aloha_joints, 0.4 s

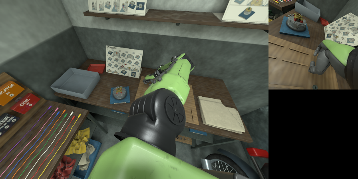R joints -56 76 54 39 82, 193 -657 77, -4 10 -99, 100 -6 -4, 12, tips 17 28 106, 18 66 108, 6 44 74, -10 40 66. Torso joints 854. Base. Head -66 52. Camera 80 -69 752, 25 -56 -79, -91 -41 0
[-0.974, 1.320, 0.936, 0.678, 1.424, 0.13, 0.017, 0.028, 0.106, 0.018, 0.066, 0.108, 0.006, 0.044, 0.074, -0.010, 0.040, 0.066, 0.854, 0.000, 0.000, 0.000, -1.153, 0.909]

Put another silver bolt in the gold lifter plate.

[-0.935, 1.213, 0.795, 0.629, 1.537, 0.13, 0.018, 0.027, 0.106, 0.018, 0.067, 0.108, 0.006, 0.044, 0.074, -0.010, 0.040, 0.066, 0.854, 0.000, 0.000, 0.000, -1.152, 0.909]
